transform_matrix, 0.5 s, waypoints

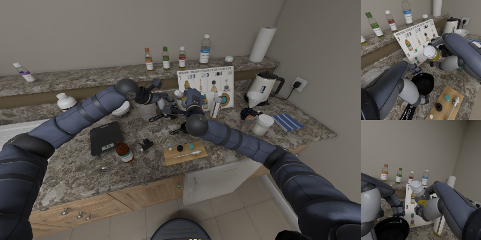R 602 -47 1185, 73 23 -64, 67 -35 65, 12, tips 15 32 124, 24 57 125, 7 60 125, -10 42 59, -21 40 53. L 559 17 1143, -16 -47 -87, -95 30 1, 59, tips 15 -9 125, 24 -84 126, 6 -83 126, -10 -42 58, -22 -40 53. Base. Head -3 45. Camera 132 -4 1516, 71 -4 -71, -5 -100 0
right matrix: 0.072 0.674 0.735 0.602 0.907 -0.351 0.233 -0.047 0.414 0.650 -0.637 1.185; gripper: 0.012; thumb: 0.015 0.032 0.124; index: 0.024 0.057 0.125; middle: 0.007 0.060 0.125; ring: -0.010 0.042 0.059; little: -0.021 0.040 0.053
left matrix: -0.260 -0.953 -0.157 0.559 -0.828 0.304 -0.472 0.017 0.497 0.007 -0.868 1.143; gripper: 0.059; thumb: 0.015 -0.009 0.125; index: 0.024 -0.084 0.126; middle: 0.006 -0.083 0.126; ring: -0.010 -0.042 0.058; little: -0.022 -0.040 0.053
base: 0.000 0.000 0.000
head: -0.050 0.784

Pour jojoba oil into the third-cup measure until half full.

right matrix: 0.039 0.552 0.833 0.601 0.984 -0.164 0.063 -0.040 0.172 0.817 -0.550 1.201; gripper: 0.000; thumb: 0.017 0.037 0.123; index: 0.023 0.055 0.125; middle: 0.006 0.058 0.124; little: -0.022 0.040 0.054
left matrix: -0.260 -0.953 -0.157 0.559 -0.828 0.304 -0.472 0.017 0.498 0.007 -0.867 1.144; gripper: 0.044; thumb: 0.016 -0.016 0.125; index: 0.023 -0.080 0.126; middle: 0.006 -0.079 0.125; ring: -0.010 -0.042 0.057; little: -0.021 -0.040 0.053
